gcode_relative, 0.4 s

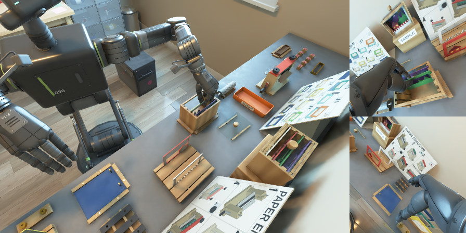R 450 -34 272, 0 0 -100, 85 52 0, 96, tips 15 -12 123, 21 106 124, 4 106 125, -13 107 122, -28 104 102. L 386 470 119, 5 -3 -100, -92 -38 -4, 0, tips 15 -38 125, 16 -53 126, 6 -44 67, -10 -42 59, -21 -41 54. Base. Camera 761 134 675, -52 28 -80, 46 89 1

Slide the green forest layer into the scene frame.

T2 G91 G1 X0.7 Y-0.5 Z2.6
T2 M100 (thumb) -0.1 4.6 0.2
T2 M100 (index) -1.2 -3.0 0.3
